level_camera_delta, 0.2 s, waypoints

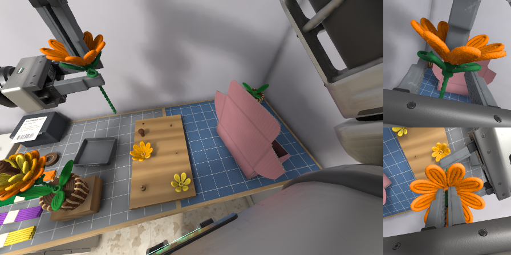R -200 115 265, 0 100 0, -99 0 -13, 5. L -193 158 269, 92 2 39, 39 0 -92, 56. Base. Head -22 52. Camera 1300, 0 78 62, 100 0 0

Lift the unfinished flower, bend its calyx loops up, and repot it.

R500500500500500500495 L499488499500500500499 B500500500 E500500
